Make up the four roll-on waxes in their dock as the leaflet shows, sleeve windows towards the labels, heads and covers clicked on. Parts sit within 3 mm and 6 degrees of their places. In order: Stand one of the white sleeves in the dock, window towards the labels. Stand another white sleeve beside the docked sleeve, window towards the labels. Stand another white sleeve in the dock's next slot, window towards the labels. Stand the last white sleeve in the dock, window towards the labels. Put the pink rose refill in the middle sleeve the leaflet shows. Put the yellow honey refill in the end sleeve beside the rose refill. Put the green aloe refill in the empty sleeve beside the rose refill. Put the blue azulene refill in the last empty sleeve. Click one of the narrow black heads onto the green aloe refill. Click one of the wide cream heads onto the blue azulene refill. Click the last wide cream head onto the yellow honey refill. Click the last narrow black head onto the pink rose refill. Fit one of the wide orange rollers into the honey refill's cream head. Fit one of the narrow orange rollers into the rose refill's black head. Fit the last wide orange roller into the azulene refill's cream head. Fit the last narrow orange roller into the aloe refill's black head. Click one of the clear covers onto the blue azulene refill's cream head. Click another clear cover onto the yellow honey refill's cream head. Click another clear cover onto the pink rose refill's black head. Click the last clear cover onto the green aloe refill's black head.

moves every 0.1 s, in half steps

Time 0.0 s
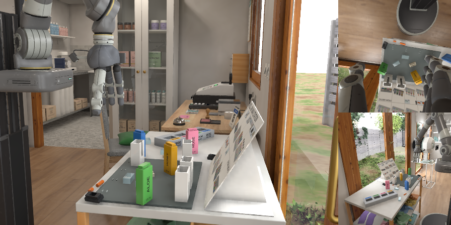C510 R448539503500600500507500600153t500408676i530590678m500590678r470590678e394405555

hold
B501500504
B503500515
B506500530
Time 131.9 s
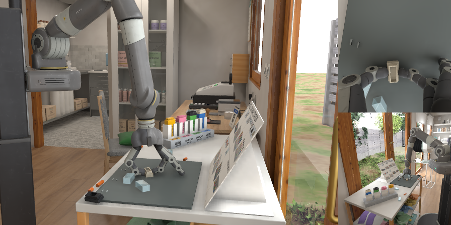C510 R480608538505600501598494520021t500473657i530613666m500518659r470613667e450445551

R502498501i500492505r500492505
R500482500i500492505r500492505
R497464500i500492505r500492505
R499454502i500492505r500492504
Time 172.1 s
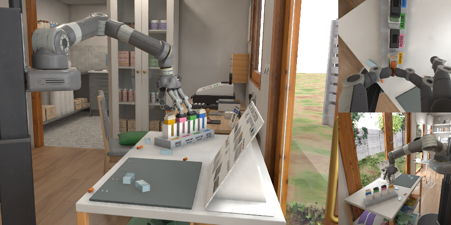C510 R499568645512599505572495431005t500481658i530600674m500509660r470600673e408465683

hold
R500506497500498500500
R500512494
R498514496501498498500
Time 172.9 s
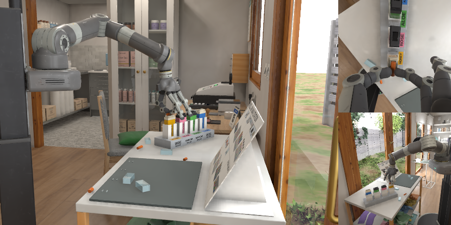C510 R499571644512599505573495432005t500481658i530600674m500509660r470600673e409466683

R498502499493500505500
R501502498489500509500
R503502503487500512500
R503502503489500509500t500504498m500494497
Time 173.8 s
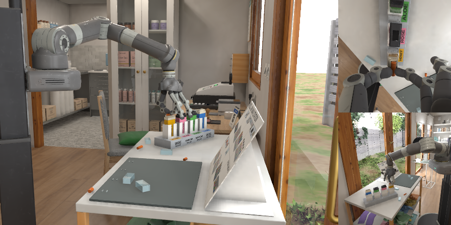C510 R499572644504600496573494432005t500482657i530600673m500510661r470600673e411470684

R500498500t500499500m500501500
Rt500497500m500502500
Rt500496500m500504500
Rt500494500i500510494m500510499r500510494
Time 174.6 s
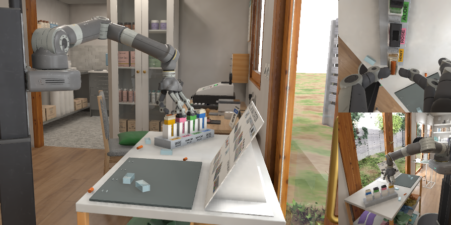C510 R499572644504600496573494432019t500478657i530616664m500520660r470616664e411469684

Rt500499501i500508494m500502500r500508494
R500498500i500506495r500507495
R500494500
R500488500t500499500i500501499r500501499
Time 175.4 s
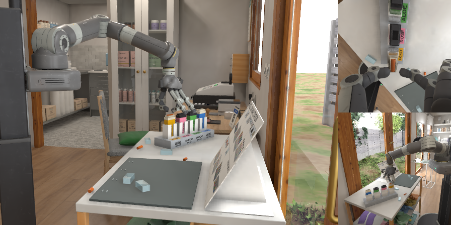C510 R499569644504600496573494432022t500477658i530622659m500522660r470622659e410467683

hold
hold
hold
R491496479t500498500m500501500e500500500
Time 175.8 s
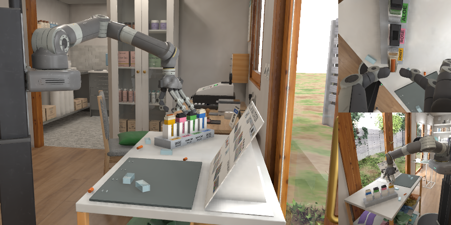C510 R499569644504600496573494432022t500477658i530622659m500522660r470623659e410467683

R481492455
R469500426504496498500t500499500
R457510403505494497500
R452516390505492497500e531474479
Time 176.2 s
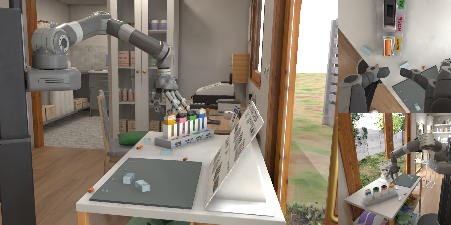C510 R492569629506600499575495434024t500475658i530622659m500522660r470623659e412463681

R450518389505488497500e542474473
R450522389505486494500e557474462
R450524389506488492500e567478452
R450524389508488494500e581482443
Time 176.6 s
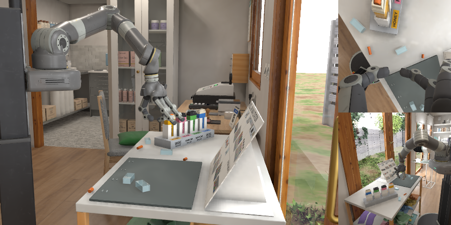C510 R481574605510599504581494441024t500475658i530622659m500523660r470623659e425457672

R452524390507486495500
R452524393505486494500
R451524395505488494500e594504409
R455522399505488494500e591524406
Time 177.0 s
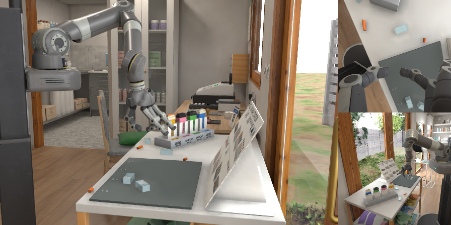C510 R471579581514598511586493449024t500475658i530622659m500523660r470623659e446455654

R457522403505488494500e584526398
R457524405505488494500e577518382
R456524404505490494500e569516367
R457524403505490494500e559520361
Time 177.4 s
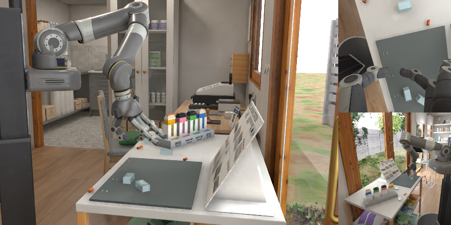C510 R461585560518597517590491457024t500475658i530622659m500523660r470623659e463460628

R458524404505488491500
R457524405505488491500
R456524404505490494500
R455526401505490494500
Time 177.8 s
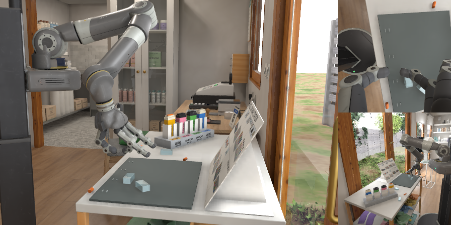C510 R452590539522595523593487465024t500475658i530622659m500523660r470623659e470465594

R454528397505490491500e494534353
R451532395504490493500e482540358
R452534396502492494500e471540368
R457534400502494494500e468542386
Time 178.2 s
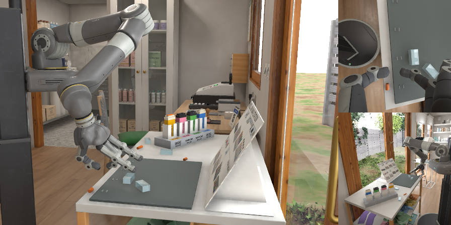C510 R442597516525593528594483472024t500475658i530622659m500523660r470623659e467473562

R464534422
R476530448498500499500
R490518475
hold
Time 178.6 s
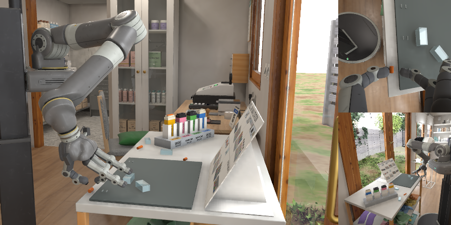C510 R436603504527592529594481473024t500475658i530622659m500523660r470623659e462480549

hold
hold
hold
R500512500
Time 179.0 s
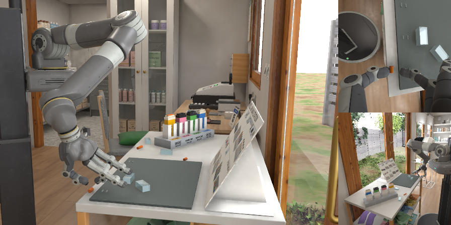C510 R436603504526592528594481473024t500475658i530622659m500523660r470623659e462480549

R499524502500498500500
R499530502
R500526500
R500516500
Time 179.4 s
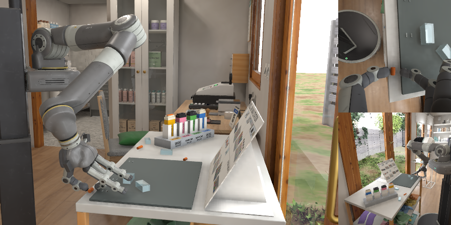C510 R436609504526592529595481474024t500475658i530622659m500522660r470623659e461484548

hold
Rt500505500i500503497m500496501r500502498
Rm500496501
Rt500505500
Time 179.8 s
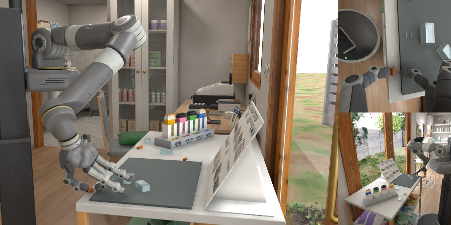C510 R436609504527592528595481474020t500478658i530622660m500521659r470623659e461484548

Rt500504500i500503497m500496501
Rm500496501
Rt500503500
Rt500503500m500496501
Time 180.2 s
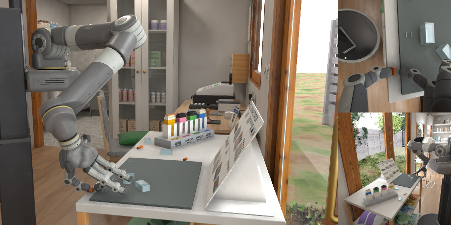C510 R436609504527592528595481474014t500482658i530621660m500519659r470622659e461484548

Rt500503500m500496501
Rt500503500m500496501
Rt500503500m500501501
Rt500503500
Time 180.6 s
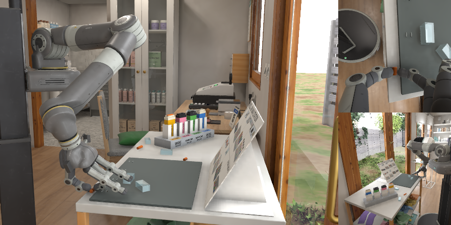C510 R436609504527592528595481474010t500485658i530621660m500518659r470622659e461484547

Rt500504500
hold
Rt500504500m500501501
Rt500499500
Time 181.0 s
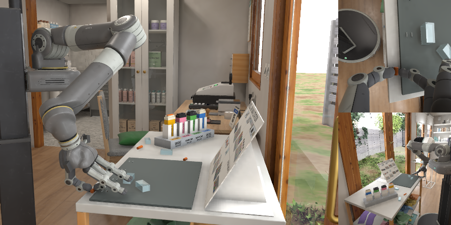C510 R436609504527592528595481474008t500489658i530621660m500519659r470622659e461484547

R499504502t500500499i500502498m500497500r500501499
Rt500501498i500498502m500495499r500497503
Ri500495504r500494505
Rt500501499i500494505r500493506
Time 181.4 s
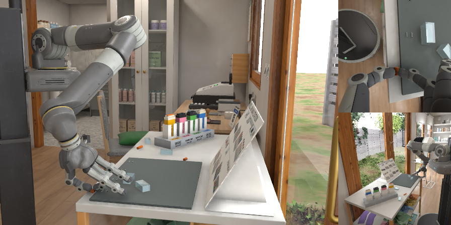C510 R436609504527592528595481474006t500489657i530618663m500518658r470619662e461484547

Ri500494504r500493505
Ri500495504r500495504
Ri500496503r500497502
Ri500495503
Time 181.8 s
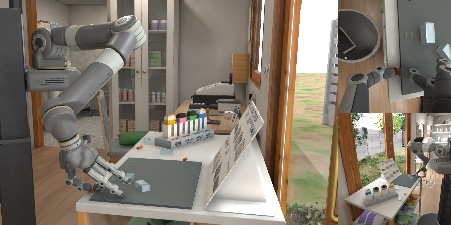C510 R436609504527592528595481474006t500489657i530612667m500518658r470612668e461484547

Ri500499501
Rr500498501
R499500502i500498501r500496502
R499492502i500499501r500495503
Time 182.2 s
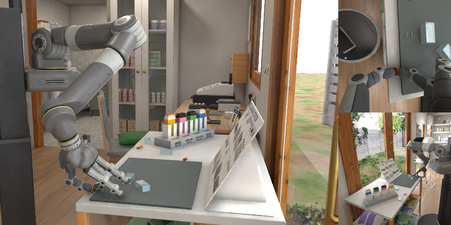C510 R436609504527592529595481474006t500489657i530610669m500517659r470611668e461484547

R500482503r500494504
R503470503i500499500r500494503e505484512
R513464509t500501500i500503498m500499500r500498501
R531466519i500504497r500501499
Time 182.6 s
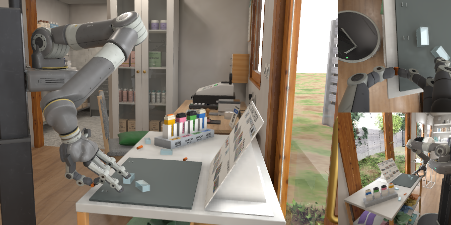C510 R437603505526592528595481474006t500488657i530608670m500517659r470604672e463480550

R540470524i500502498r500504497
R537472524i500504497r500504497
R525482516r500504498
R512492508
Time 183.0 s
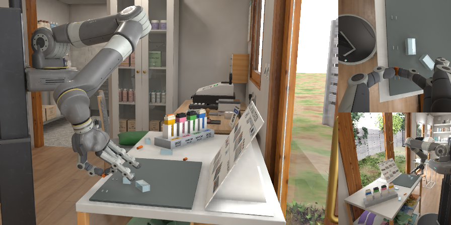C510 R445598509526592528595481474006t500489657i530612667m500517659r470608669e465474558

Rr500502499
R500500500
Ri500501499
R503492508
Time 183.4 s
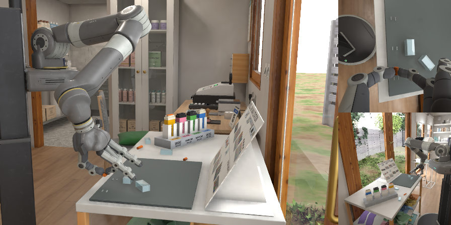C510 R445598510526592529595481474006t500489657i530616665m500517659r470610668e465474558

R510478522
R520468544500502500500e513468553
R529466567e516468574
R536468581503504500500e515466584
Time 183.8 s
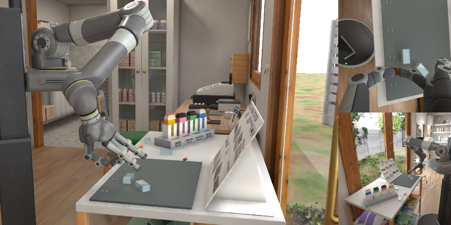C510 R449592519527592528594481473005t500489657i530613667m500517659r470610668e468468569

R538472582503508500500m500498499
R538476582506510500500
R538480585506510500500
R538480585506508500500
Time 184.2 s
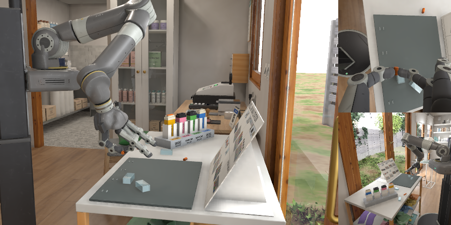C510 R458586537529591529592482466005t500489658i530613667m500517659r470610668e469461588

R539480586506508500500r500499500e493476586
R541482585506510500500i500503498r500499501e490480589
R541482585506510500500e484480589
R538482585506510500500e478480587
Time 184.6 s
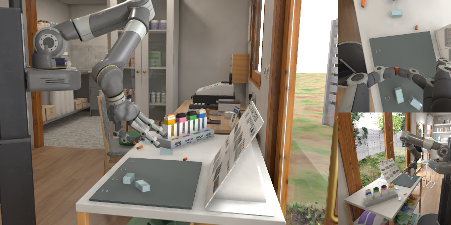C510 R467582556531590530589483458005t500489658i530615666m500517659r470610668e466456608

R538484585506510500500e473480584
R538484585506510500500m500497499r500499500e467480585
R538484585506510500500t500502499i500499501r500498501e463482584
R539482586507510498500i500497502r500497502e460482581
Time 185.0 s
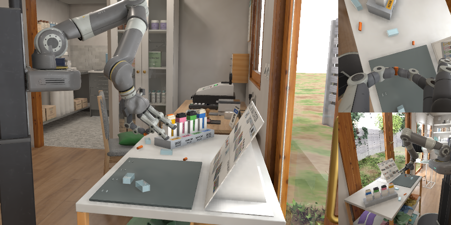C510 R475578575533589531586485450005t500489658i530616665m500517659r470608669e459451628

R539484586507510498500i500496503m500496498r500494503
R539486586506510500500
R539486586506510500500r500496502
R538486585506510500500r500497502
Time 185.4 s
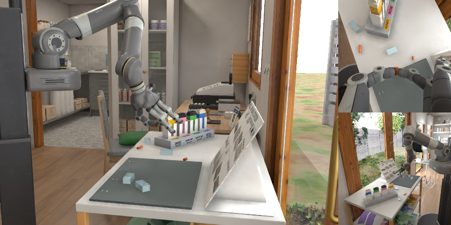C510 R484575594536588532581487443005t500489658i530611668m500517659r470602672e448448645

R538486585506510500500
R539484586507510498500
R539484586507510498500e443496554
R539486586506510500500
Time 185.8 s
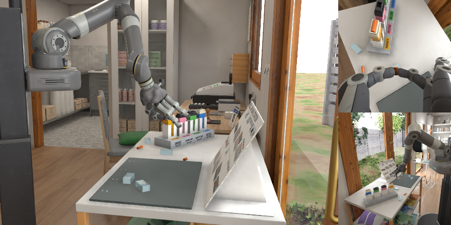C510 R492571613538586533576490436005t500489658i530611668m500517659r470600674e436446657

R539488586506508500500
R538488585506508500500
R539488583506510500500
R539488586506510500500
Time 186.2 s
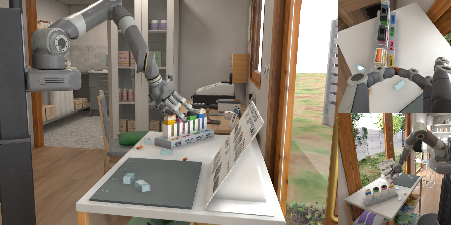C510 R501569632540585534572494431005t500489658i530611668m500517659r470600674e425445666

R539490586504508498500
R539492586504506498500
R539494586504504498500
R533498575e478518523
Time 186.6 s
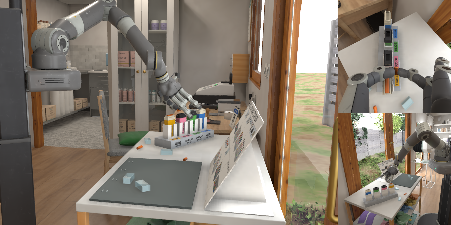C510 R510567651542584534568496427005t500489658i530611668m500517659r470600674e418447671

R526506559
R517508536500502500500
R507504514m500497499r500501499
R500498503501500498500t500501499i500502498m500498499r500504498
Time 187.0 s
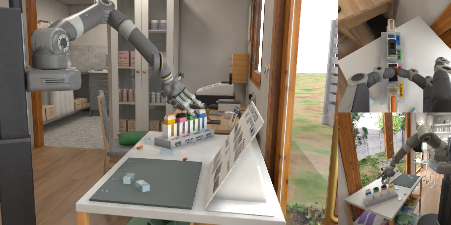C510 R514568660542584534567496426005t500489658i530611668m500517659r470600674e416450674

R498498499i500504497r500506496
Rr500507496
Ri500506495r500506497
hold
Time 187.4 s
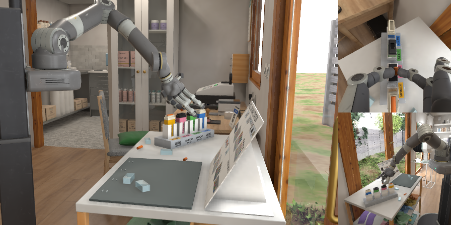C510 R514568660543584535568496426005t500488658i530612668m500517659r470609669e416450674

R500500500
R501506498496494502500i500505496r500502499
R503510497495490503500r500503498
R503512497r500504497
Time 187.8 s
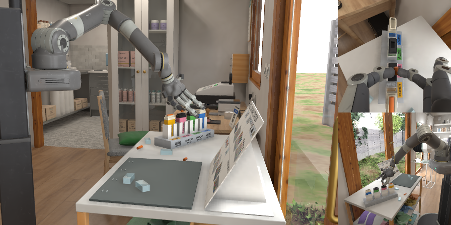C510 R514570660540585534571495429005t500488658i530611668m500517659r470612668e417450673

R500510497r500504497
R497508497500498500500
R497506497r500500499
R498504499496500505500r500500499
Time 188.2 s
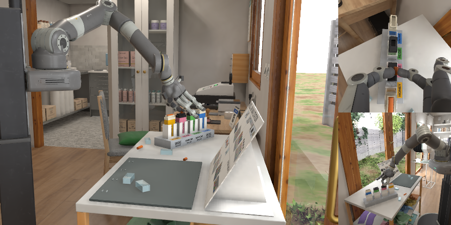C510 R514571659539585534571495430005t500488658i530611668m500517659r470614666e419452673

R498502499491500508500r500499501
R500502503484500515500r500497502
R505504504477500520500
R506502502483500514500r500499500
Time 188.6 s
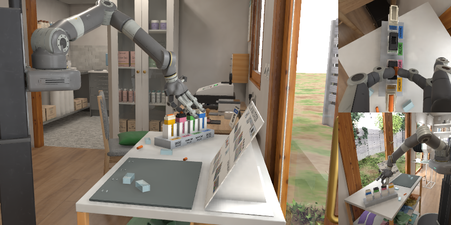C510 R514572660529593523572495431006t500488657i530611668m500517659r470610668e418452673

R502502501492500506500r500499500
hold
Rt500502500i500504497m500497499r500497502
Ri500503498m500498499
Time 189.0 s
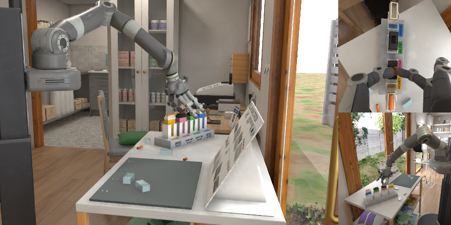C510 R514572659528594522572495431005t500488658i530612668m500517659r470609668e418452674

R500500500t500501500i500501499m500499500r500500501
Rt500499500i500499500m500501500r500502499
Rt500497500i500499501m500502500
Rt500496500m500504500
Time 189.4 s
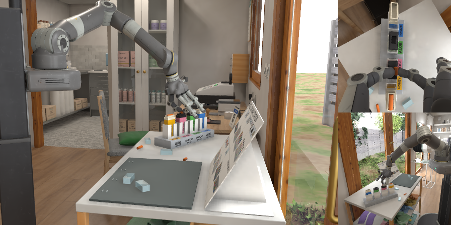C510 R514572659528594522572495431008t500487658i530612667m500518659r470611668e418452674

Rt500495500m500504500
Rt500492500i500505496m500502500r500506496
Ri500509493m500499501r500509493
Rt500493500i500509492m500500501r500510492
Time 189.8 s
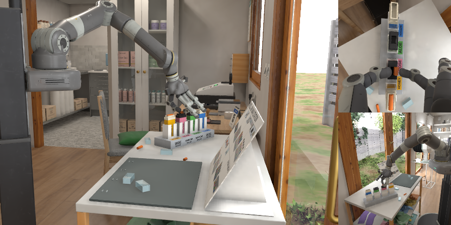C510 R514572660528594522572495431017t500480658i530618663m500520660r470617663e418452674

R500496500i500508493m500501501r500508493
R500494500i500504496r500506495
R500488500i500503497
R500484500
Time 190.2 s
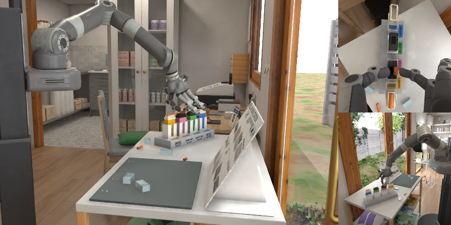C510 R514570660528594522572495431021t500477657i530618663m500521660r470624657e418451674

R501488498
Ri500507494
hold
R500500500
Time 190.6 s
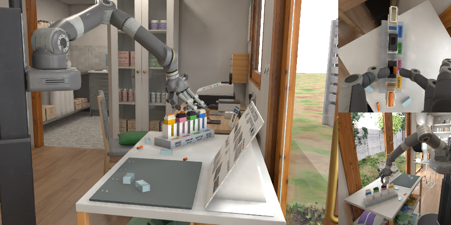C510 R514569659528594522572495431022t500477658i530622659m500521660r470624657e417450673

hold
R500500500493502505500
R502500501485502511500
R503502503476504519500e500540518
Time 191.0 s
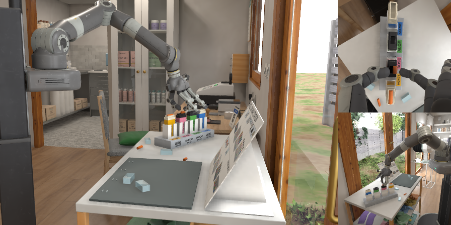C510 R514569659522596514571494430022t500477658i530624658m500521660r470624657e417452674

R503504500469506527500
R503506497469504524500
R504508495476504519500
R501510498488502511500
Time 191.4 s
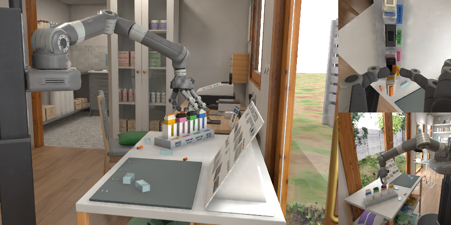C510 R514571658507600494570491429022t500477658i530624658m500521660r470624657e420463677

R500514500t500504500m500496500
R498510499t500505500m500495500
R498504499500500500500m500495500
Rt500504500m500495500
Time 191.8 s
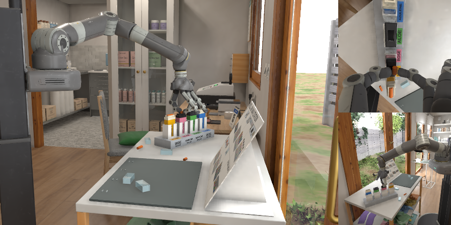C510 R514572659506600494570491429013t500481658i530624658m500517660r470624657e420464678

Rm500495500
Rt500503500m500495500
Rt500503500m500495500
Rt500499500m500499500
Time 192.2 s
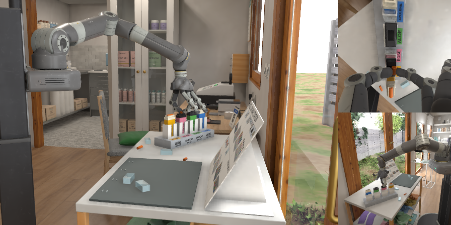C510 R514572659506600494570491429007t500483658i530624658m500513661r470624657e420464678

Rt500501499i500499500m500497498r500498502
Rt500502498i500496504m500495497r500493506
Ri500493506r500493506
Rt500503499i500493505r500492506
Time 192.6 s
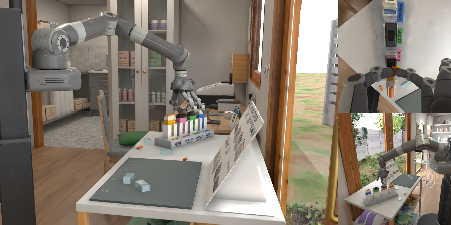C510 R514572659506600494570491429005t500483657i530618663m500511659r470619662e420464678

Rt500503499i500493505r500492506
Ri500495504r500492506
Ri500493505r500492505
Rr500492505
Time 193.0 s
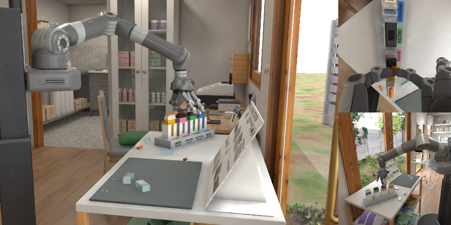C510 R514572659506600494570491429005t500483657i530610669m500511660r470609669e420464678

R500494500501500498500i500498501r500493504
R500490500505498497500i500499500r500493504
R497490503515496489500t500503499i500499501m500496498
R495494503523496483500i500496502r500496502e481460494
